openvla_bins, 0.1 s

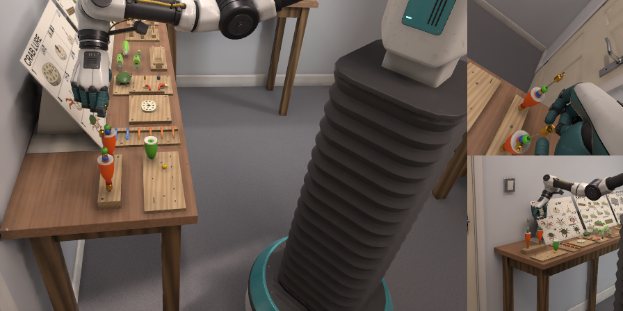R -297 -100 895, -10 78 62, 12 63 -77, 9, tips 17 30 106, 18 65 108, 6 43 74, -10 40 66, -21 39 60. Base. Camera 691, 10 -78 -62

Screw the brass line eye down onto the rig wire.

128 127 128 128 128 128 24 128 128 128 128 128 128 128 128 128 128 128 128 128 128 128 128 128 128
